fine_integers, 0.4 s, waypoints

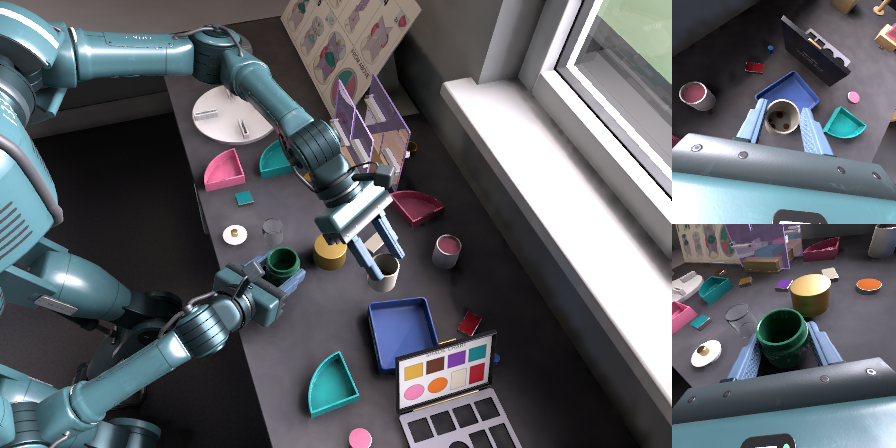R 458 68 770, 50 79 -36, 84 -54 0, 57. L 620 10 885, 55 -47 -69, -64 -77 0, 43. Base. Camera 510 -493 1631, 4 61 -79, 100 1 5
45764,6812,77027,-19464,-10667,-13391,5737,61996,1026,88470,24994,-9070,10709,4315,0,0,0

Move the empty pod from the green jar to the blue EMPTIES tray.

45769,6797,77012,-19482,-10658,-13382,4794,65686,-4748,86937,25321,-8456,11007,3971,-17,5,0
